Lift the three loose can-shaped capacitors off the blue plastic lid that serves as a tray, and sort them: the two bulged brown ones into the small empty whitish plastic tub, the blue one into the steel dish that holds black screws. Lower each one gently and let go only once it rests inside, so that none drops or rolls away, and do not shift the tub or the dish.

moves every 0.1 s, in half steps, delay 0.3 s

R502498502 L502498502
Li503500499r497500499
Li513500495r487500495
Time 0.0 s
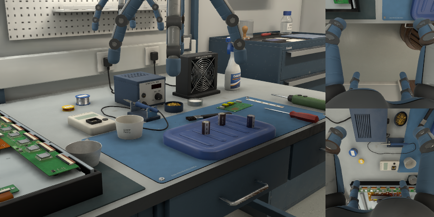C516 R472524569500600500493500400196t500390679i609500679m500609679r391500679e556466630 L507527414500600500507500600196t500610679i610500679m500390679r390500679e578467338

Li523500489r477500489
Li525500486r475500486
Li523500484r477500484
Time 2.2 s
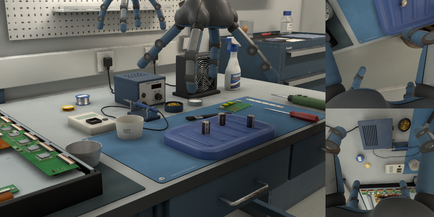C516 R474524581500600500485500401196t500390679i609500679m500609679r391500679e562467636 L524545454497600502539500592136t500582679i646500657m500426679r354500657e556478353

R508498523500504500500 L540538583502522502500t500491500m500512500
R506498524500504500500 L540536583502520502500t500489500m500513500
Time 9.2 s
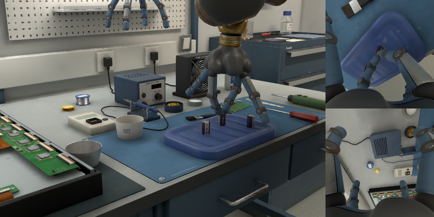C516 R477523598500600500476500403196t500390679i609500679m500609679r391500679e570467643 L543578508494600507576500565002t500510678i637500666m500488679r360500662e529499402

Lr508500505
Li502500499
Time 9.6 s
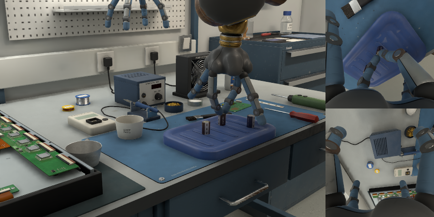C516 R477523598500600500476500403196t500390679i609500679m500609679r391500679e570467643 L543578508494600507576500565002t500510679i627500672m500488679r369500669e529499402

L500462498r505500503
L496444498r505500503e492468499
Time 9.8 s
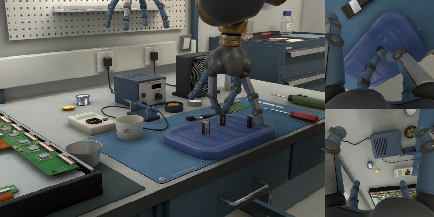C516 R477523598500600500476500403196t500390679i609500679m500609679r391500679e570467643 L543578508494600507576500565002t500510679i625500674m500488679r374500672e529499402

L470446497e493464491
L431460494e497466486
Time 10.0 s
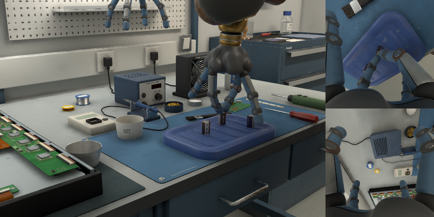C516 R477523598500600500476500403196t500390679i609500679m500609679r391500679e570467643 L543576508494600507576500565002t500510679i628500672m500488679r377500674e529499401

L407480490r501500500e501476484
L401494491e503490486
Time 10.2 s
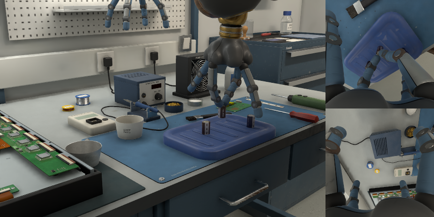C516 R477523598500600500476500403196t500390679i609500679m500609679r391500679e570467643 L543570508494600507576500565002t500510679i628500672m500488679r379500675e528495401

L399502491e501494494
L399504491r502500500e498494502
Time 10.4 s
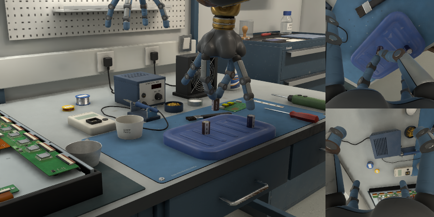C516 R477523598500600500476500403196t500390679i609500679m500609679r391500679e570467643 L536566508494600507576500565002t500510679i628500672m500488679r381500676e528491400

L399504491e497494506
L401504491e495496512
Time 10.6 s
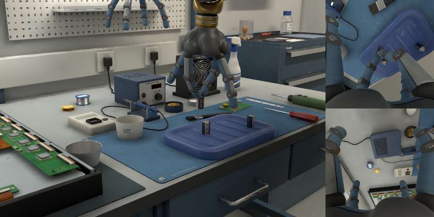C516 R477523598500600500476500403196t500390679i609500679m500609679r391500679e570467643 L524565507495600507576500565002t500510679i628500672m500488679r382500676e528490398

L401502491e494498519
L401502491e494500519
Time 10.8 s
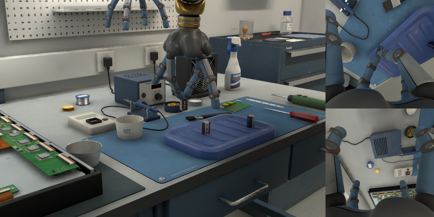C516 R477523598500600500476500403196t500390679i609500679m500609679r391500679e570467643 L513566506495600506576500565002t500510679i628500672m500488679r382500676e528489398

L409504492e492498523
L421504493
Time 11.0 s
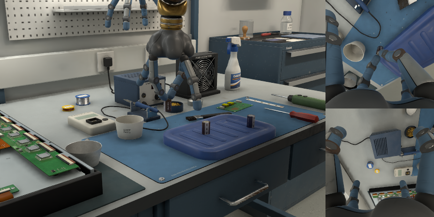C516 R477523598500600500476500403196t500390679i609500679m500609679r391500679e570467643 L501566505495600506576500565002t500510679i628500672m500488679r384500677e527488399

L441500495
L461500495
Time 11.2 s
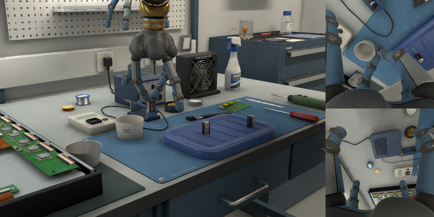C516 R477523598500600500476500403196t500390679i609500679m500609679r391500679e570467643 L490567504495600506576500565002t500510679i628500672m500488679r384500677e527488401

L482500496
hold
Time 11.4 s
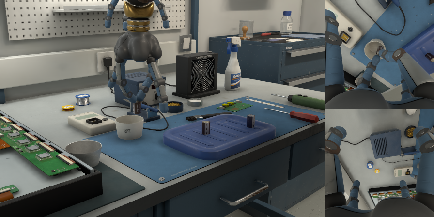C516 R477523598500600500476500403196t500390679i609500679m500609679r391500679e570467643 L481567504495600506576500565002t500510679i628500672m500488679r384500677e526487403

L502498498
hold
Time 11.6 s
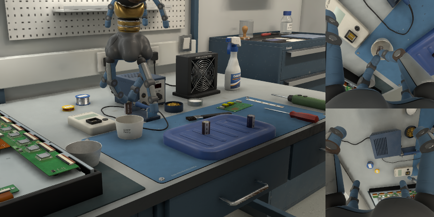C516 R477523598500600500476500403196t500390679i609500679m500609679r391500679e570467643 L476567503495600506576500565002t500510679i628500672m500488679r384500677e525488405

hold
L504506498
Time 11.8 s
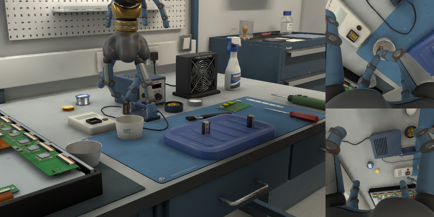C516 R477523598500600500476500403196t500390679i609500679m500609679r391500679e570467643 L475567503495600507576500565002t500510679i628500672m500488679r384500677e525488405

L506518495
L506530495e501514506
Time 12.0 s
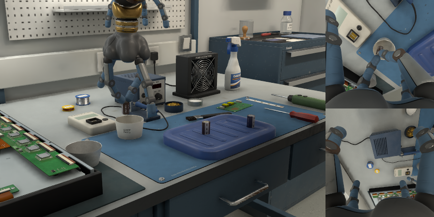C516 R477523598500600500476500403196t500390679i609500679m500609679r391500679e570467643 L475567503494600507576500565002t500510679i628500672m500488679r384500677e525488405

L504538496e501516508
L502538496
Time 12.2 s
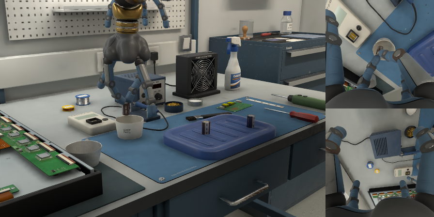C516 R477523598500600500476500403196t500390679i609500679m500609679r391500679e570467643 L475569503494600506576500565002t500510679i628500672m500488679r384500677e526488405

L502534498
L502526500
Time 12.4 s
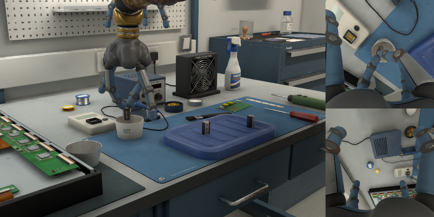C516 R477523598500600500476500403196t500390679i609500679m500609679r391500679e570467643 L475573503494600506576500565002t500510679i628500672m500488679r384500677e526490405

L502518498
L504508498
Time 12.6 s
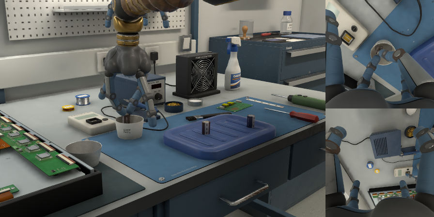C516 R477523598500600500476500403196t500390679i609500679m500609679r391500679e570467643 L475577503494600506576500565002t500510679i628500672m500488679r384500677e526492405

L504502498
hold
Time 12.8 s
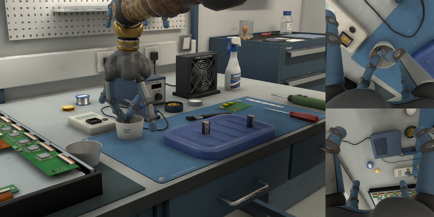C516 R477523598500600500476500403196t500390679i609500679m500609679r391500679e570467643 L475580503494600506576500565002t500510679i628500672m500488679r384500677e526494406

hold
hold
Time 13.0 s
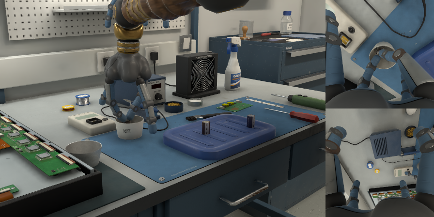C516 R477523598500600500476500403196t500390679i609500679m500609679r391500679e570467643 L475581503494600507576500565002t500510679i628500672m500488679r384500677e527495406

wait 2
L502502498
L502504496
L502506498
L502506498
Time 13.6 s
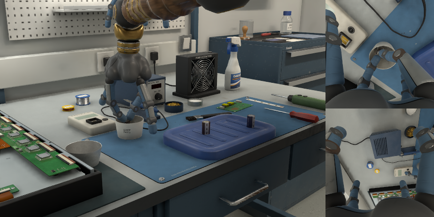C516 R477523598500600500476500403196t500390679i609500679m500609679r391500679e570467643 L475581503494600507576500565002t500510679i628500672m500488679r384500677e527495406

L502498498
hold
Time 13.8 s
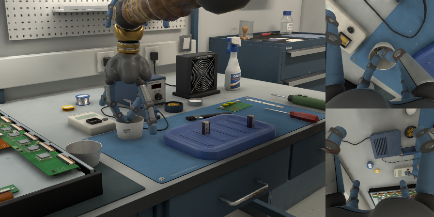C516 R477523598500600500476500403196t500390679i609500679m500609679r391500679e570467643 L475582503494600507576500565002t500510679i628500672m500488679r384500677e527495406

hold
hold
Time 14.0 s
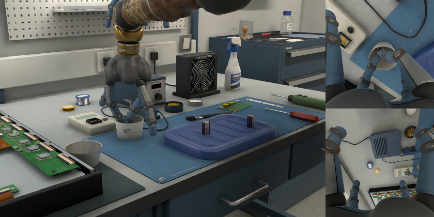C516 R477523598500600500476500403196t500390679i609500679m500609679r391500679e570467643 L475582502494600507576500565002t500510679i628500672m499488679r384500677e527495406

hold
hold
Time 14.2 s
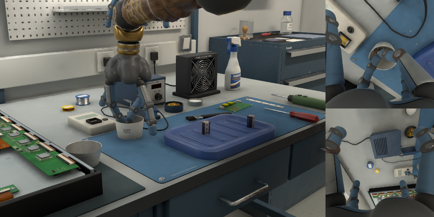C516 R477523598500600500476500403196t500390679i609500679m500609679r391500679e570467643 L475582502494600507576500565002t500510679i628500672m499488679r384500677e527495406

L504498498
L504496498t500493496i503500498m501511494r496500498
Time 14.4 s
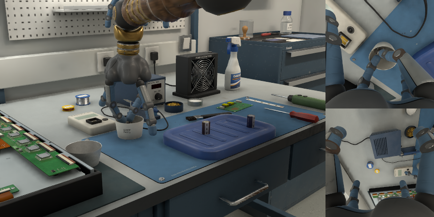C516 R477523598501600500476500403196t500390679i609500679m500609679r391500679e570467643 L475582502494600507576500565002t500510679i628500672m499488679r384500677e527495406

L502494498t500499498i510500493m501504497r486500493
L502490498t500504500m500498500r477500487
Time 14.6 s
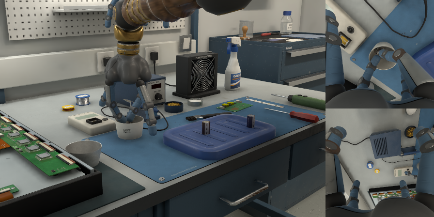C516 R477523598500600500476500403196t500390679i609500679m500609679r391500679e570467643 L475582502494600507576500565002t500510679i628500672m499488679r384500677e527495406

L502482498t500505500i514500488m500496500
L502470498t500505501m500495501r484500489
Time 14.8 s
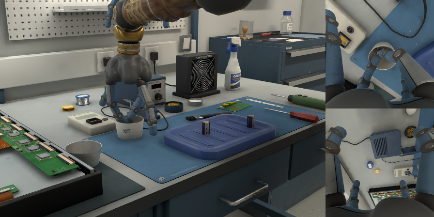C516 R477523598500600500476500403196t500390679i609500679m500609679r391500679e570467643 L475582502494600507576500565002t500510679i629500671m500488679r383500676e527495405

L510454497i509500492m500497501r490500491
L524446494t500501500r493500494e497474490
